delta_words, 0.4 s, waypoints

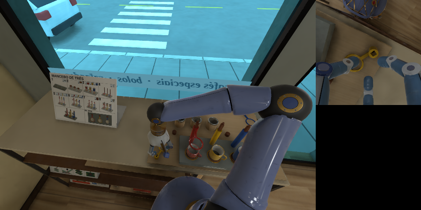R 4 596 296, 2 100 -1, -98 2 19, 38, tips 0 -27 146, 23 13 147, -23 13 146. Base. Camera 698, 0 72 70, 100 0 0

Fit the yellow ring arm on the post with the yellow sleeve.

R left 10 down 71 near 6 tipaway 1 ccw 2 tipleft 1 open 1t500500500i500500500m500500500 B500500500
